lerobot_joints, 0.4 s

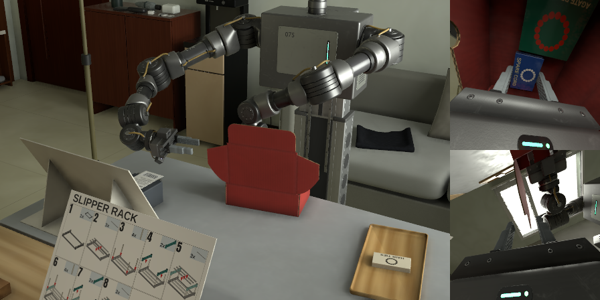R joints 63 43 -83 66 -30 73 48, 563 -205 957, -14 99 0, -98 -14 15, 45. L joints 84 -11 -118 82 -63 -2 102, 443 -48 786, 0 0 -100, 99 14 0, 49. Torso joints 742. Base. Camera 2063 701 1684, -82 -43 -39, -47 88 1
{"right_j1.pos": 62.7, "right_j2.pos": 43.3, "right_j3.pos": -82.6, "right_j4.pos": 65.6, "right_j5.pos": -30.1, "right_j6.pos": 73.2, "right_j7.pos": 48.3, "right_grip.pos": 41, "left_j1.pos": 84.5, "left_j2.pos": -11.3, "left_j3.pos": -117.6, "left_j4.pos": 82.1, "left_j5.pos": -63.2, "left_j6.pos": -1.9, "left_j7.pos": 102.3, "left_grip.pos": 44, "t1.pos": 741.9, "forward.pos": 0.0, "left.pos": 0.0, "turn_left.pos": 0.0}

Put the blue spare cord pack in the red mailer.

{"right_j1.pos": 62.7, "right_j2.pos": 43.3, "right_j3.pos": -82.6, "right_j4.pos": 65.6, "right_j5.pos": -30.1, "right_j6.pos": 73.3, "right_j7.pos": 48.4, "right_grip.pos": 41, "left_j1.pos": 83.4, "left_j2.pos": -11.1, "left_j3.pos": -118.2, "left_j4.pos": 81.6, "left_j5.pos": -62.4, "left_j6.pos": -3.0, "left_j7.pos": 101.7, "left_grip.pos": 58, "t1.pos": 741.9, "forward.pos": -0.1, "left.pos": 0.0, "turn_left.pos": 0.0}
